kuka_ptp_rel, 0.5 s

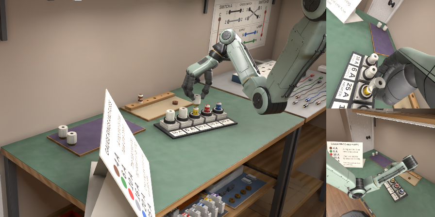R joints 38 20 101 40 -111 -67, 534 -192 128, 0 0 -100, 68 74 0, 25, tips 19 33 148, 31 77 150, 8 78 149, -14 52 67. Torso joints 724. Base. Camera -129 1282 723, 45 -81 -38, -86 -51 8

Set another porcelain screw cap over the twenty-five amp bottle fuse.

PTP_REL {A1 0.15, A2 -0.95, A3 -4.88, A4 -0.36, A5 2.54, A6 -7.17}
GRIP(10.3)
